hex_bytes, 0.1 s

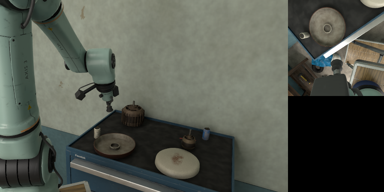R -98 343 782, 12 95 28, 72 11 -68, 40. Camera 567, 3 34 94, 100 -8 0

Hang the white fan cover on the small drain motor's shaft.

8938C48BB7E681D7FD000
